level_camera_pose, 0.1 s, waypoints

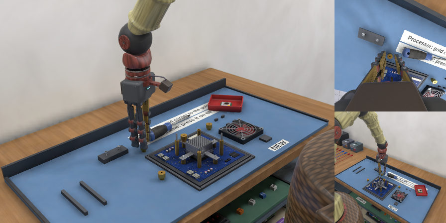R -90 541 962, 0 100 0, 43 0 90, 28. Camera 596, -2 43 90, 100 4 0
R477635490500600500543500590028

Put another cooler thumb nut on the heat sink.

R478639490500600500543500590028
